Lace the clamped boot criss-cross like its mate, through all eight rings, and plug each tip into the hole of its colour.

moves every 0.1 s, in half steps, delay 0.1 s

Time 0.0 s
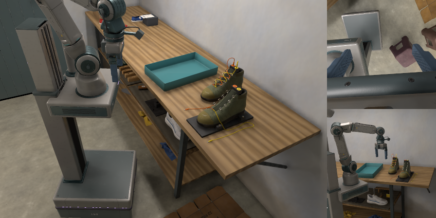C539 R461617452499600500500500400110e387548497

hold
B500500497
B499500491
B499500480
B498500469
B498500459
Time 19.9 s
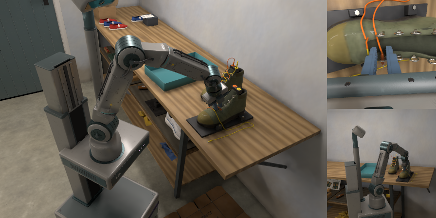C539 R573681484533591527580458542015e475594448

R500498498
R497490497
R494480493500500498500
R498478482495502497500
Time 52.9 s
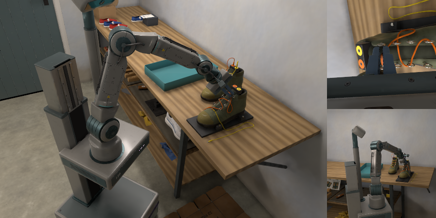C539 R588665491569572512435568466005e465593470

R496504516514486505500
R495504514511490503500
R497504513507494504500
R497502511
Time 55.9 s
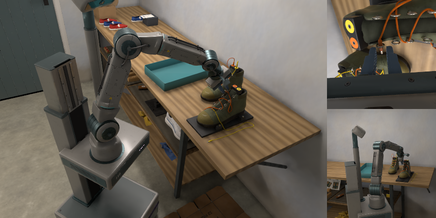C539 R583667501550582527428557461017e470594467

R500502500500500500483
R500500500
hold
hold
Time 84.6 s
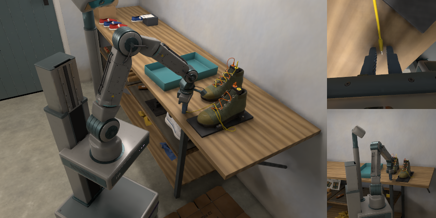C539 R536705504500600500463500407018e469596477

R539500484500502500500
R534502487500502500500
R521504493
R510504498
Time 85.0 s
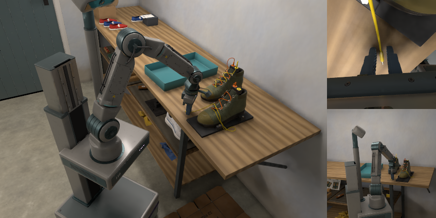C539 R542705502499600500462500408018e473598478

hold
R506504499500500498482
hold
hold
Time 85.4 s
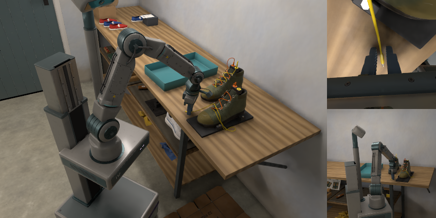C539 R543705502500600499461499408006e473598478

hold
hold
hold
R500488500500492500500
R502470500500482500500
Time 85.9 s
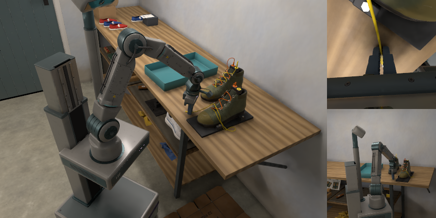C539 R543705501500600499462499408005e473598478

R504444501501466498500
R509428502501452496500
R519424503500440492500
R532430504501430487500
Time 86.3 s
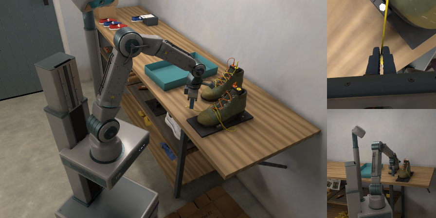C539 R544693502502600500488500401005e470596474

R538436505502426483500
R539438507502424483500
R539438507502422483500
R541440506501422481500
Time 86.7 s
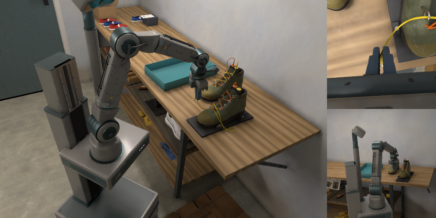C539 R552680503512599505540500408005e468594469

R535448501503424479500
R531460498502424475500
R527478491501426473500
R524490488502426468500
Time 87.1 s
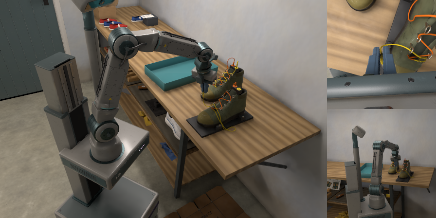C539 R559670503521597515581491442005e467593465

R521498484504428466500
R520502482504428466500
R520504481503428464500
R520504481503428464500
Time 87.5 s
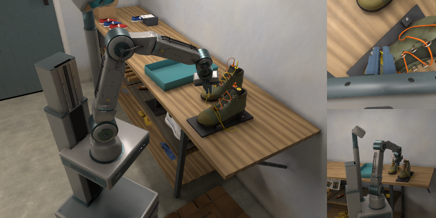C539 R564670500531590531595471489005e464591459

R520504481504430466500e513502486
R520504482502434468500
R524508482502448475500
R526508481501464481500
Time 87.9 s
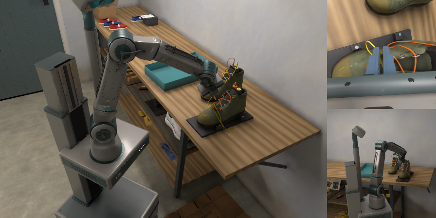C539 R568671497531582548581451531005e467592456

R530512480501480489500
R531512482
R527510483
R519508487
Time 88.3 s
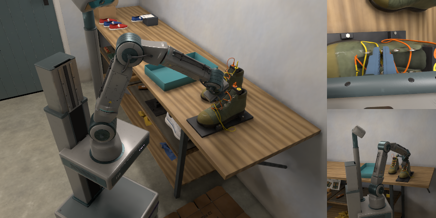C539 R574674492530579553574446540005e475594454

hold
hold
hold
R500500500
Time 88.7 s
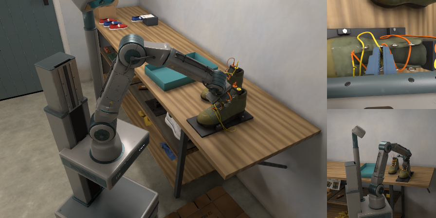C539 R576674491530579553574446540005e476595454

hold
hold
R501502498496504499500
R505506495491506496500
R508508492486510493500
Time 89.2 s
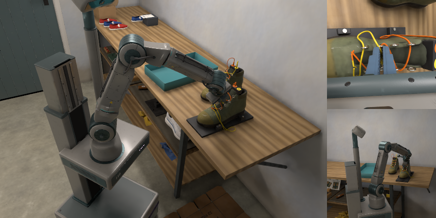C539 R576675491531580552574446540005e476595454

R512508489485510491500
R513508486490508494500
R511506485495504497500
R509506485498502499500
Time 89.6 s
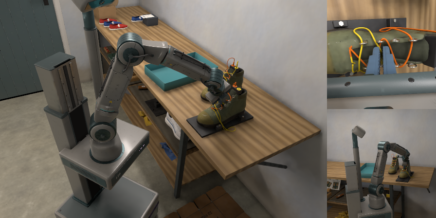C539 R578676489538582543574446540005e475594456

R506504490498502499500
hold
hold
hold
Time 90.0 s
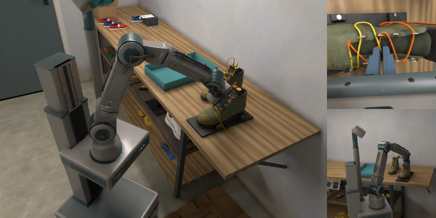C539 R579677487539583541574446540005e475595456

R500502500500500500510
R500502500500500500509
hold
hold
R500496498
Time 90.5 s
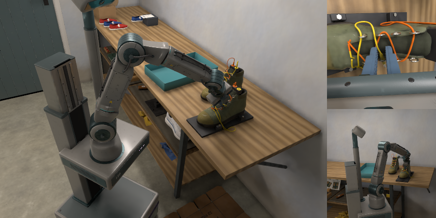C539 R579677487539582541574445540014e475595456

R494488493
R496482484495504497500
R501482473488508493500
R509488471483512492500
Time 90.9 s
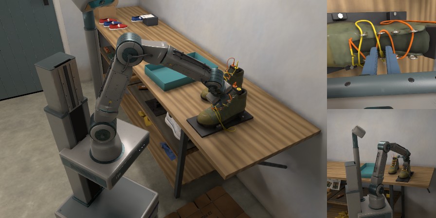C539 R578675486540583540574445539014e473594455

R512496472482514492500
R512502481486510493500
hold
hold
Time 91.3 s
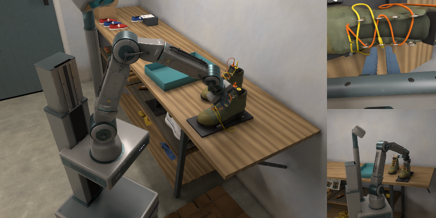C539 R581674480547584527574446540014e471593457

hold
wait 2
R502502501500500500503
R505506503
R507512504
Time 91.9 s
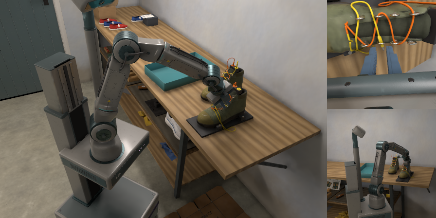C539 R581674480548584526574446540017e471593457

R510516506
R510516506
R507512504
hold
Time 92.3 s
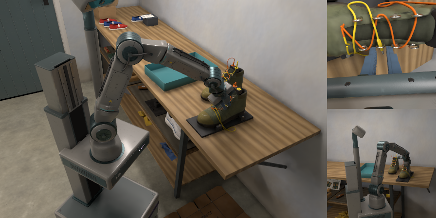C539 R583677481548584526574446540017e474594457

R502502500500502500483
hold
hold
hold
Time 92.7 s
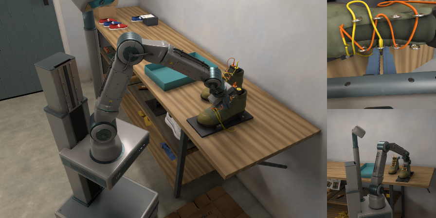C539 R583677481548584526574446539005e474594458

hold
R504498493
R508498483498500500500
R518500466494500510500
R527504450489500521500
R535518433481498540500e583542518
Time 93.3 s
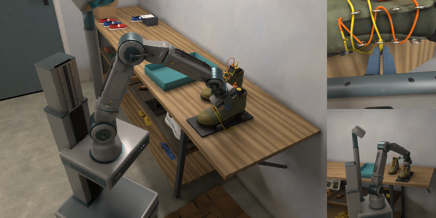C539 R586677477544587523576450541005e479596458

R536536421474498552500e611564522
R532566422472500551500
R524586422476502543500
R516590434483500531500
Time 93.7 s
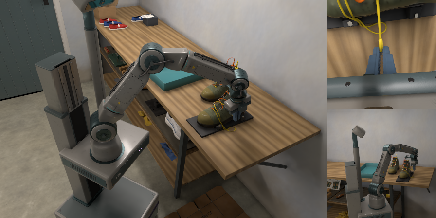C539 R592684463516598509587481546005e496607461

R515582447488500519500
R512566466494500510500
R509550479
R504530493
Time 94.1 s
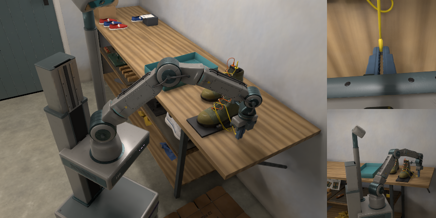C539 R595701452500600500588500547005e511619460

R501516498500500500513
hold
R498504499500500500500
hold
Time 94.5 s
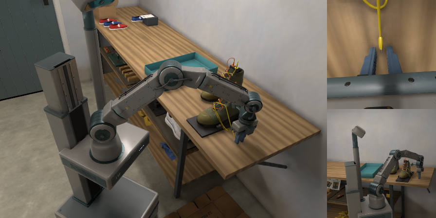C539 R596705451499600500588501547018e512621459

hold
hold
R496502507
R491502515500502500500
R485500531500506500500
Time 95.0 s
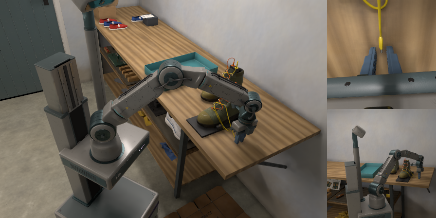C539 R596705452500600499588500547018e512621459

R482500542502506500500
R483500537502506500500
R489502523
R495504514
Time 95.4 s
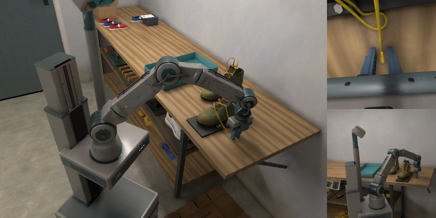C539 R592705458500600500590500543018e509618462

hold
hold
R499504504500500502482
hold
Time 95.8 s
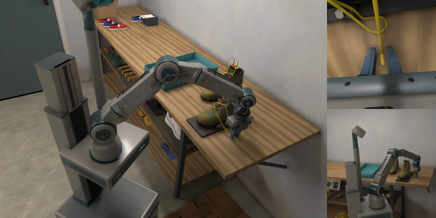C539 R592705459500600499590500543018e509618463

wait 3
R500502498
hold
hold
R499488502500510500500
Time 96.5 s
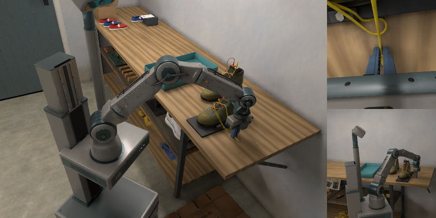C539 R592705459500600500590500544005e509618463

R497470505500522500500e489492513
R494444510502538500500e482484517
R489430515504554499500
R489428515508566498500
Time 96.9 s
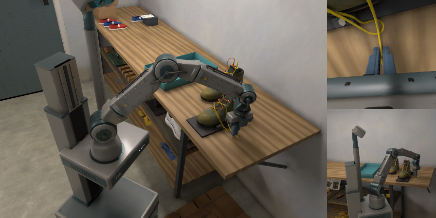C539 R591699460500600500595500530005e507616465

R488432511512572497500
R488438509513576495500
R488440509515578494500
R488440509515578494500
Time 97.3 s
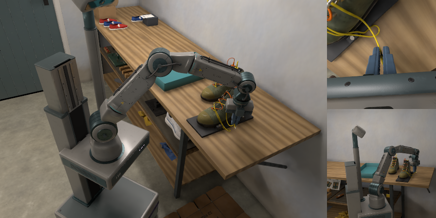C539 R589684463506600507596496473005e498608466

R489440507515578494500e457472511
R488442509515578494500
R488444511515578494500
R490454511519578495500
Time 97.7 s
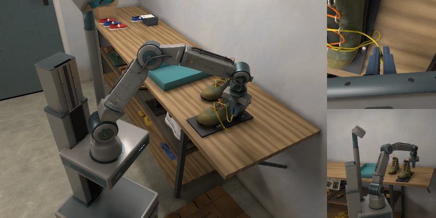C539 R587673465515598511572497431005e491604467

R491464513523576492500
R493478514526574489500
R494490518530572488500
R495498520531572486500e450478504
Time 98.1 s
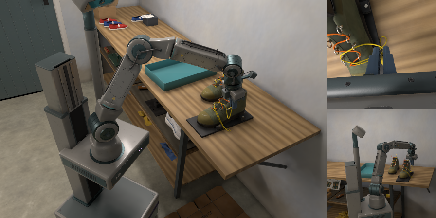C539 R585665468528595515526507404005e481599468

R497502519533572485500e448480505
R495502522533572485500
R497504519533572485500
R497504519533572483500
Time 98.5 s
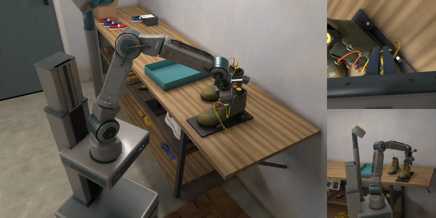C539 R584666472546587517478530407005e471595468

R495504520533572483500
R495506520533570485500e467498531
R497506521530566486500
R499508527524552490500
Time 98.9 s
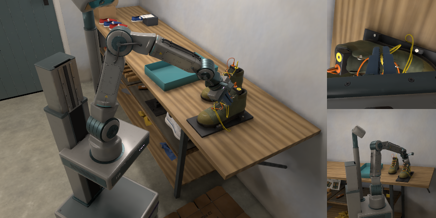C539 R583666476563577509443554438006e463593471

R502508531516536492500
R502510532509520496500
R502512539
R502510532
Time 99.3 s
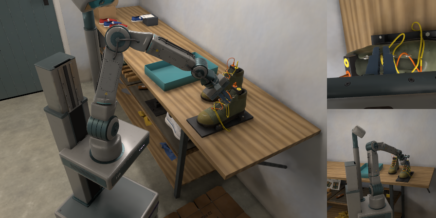C539 R583668482569573500432564463006e460595482

R502506522
R501504512
hold
R500500500
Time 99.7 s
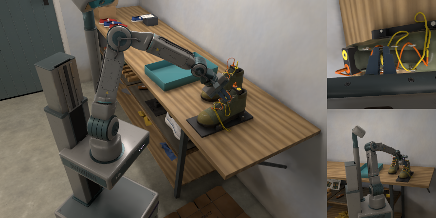C539 R583669487569572500432564464005e460597486

hold
hold
R501502504505494503500
R500502508510490506500
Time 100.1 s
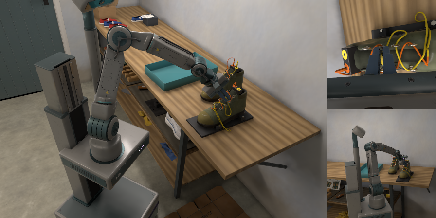C539 R583670487569573500432564464005e460597486

R499502511514488507500
R496504517514488507500
R496504517509490504500
R494504516
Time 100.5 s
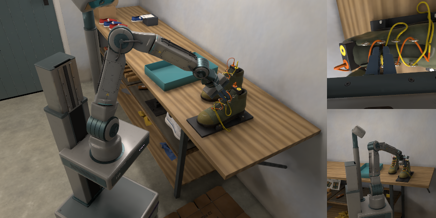C539 R583671490565575513432564464005e463594477

R493504514502498501500
R496504509
hold
R498502500
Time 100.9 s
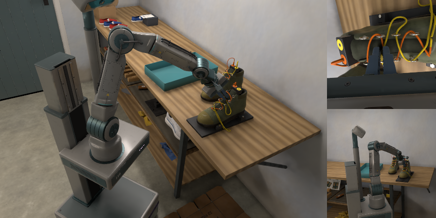C539 R582671492564576514432564464005e463594477

hold
R500500500
R500498500500500500510
R500500500500500500509
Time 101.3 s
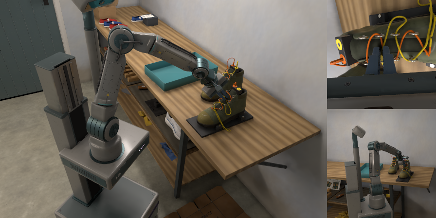C539 R582672492564576514432564464005e463594477

R500500500
hold
R500498500
R493490498
R485484498500498502500
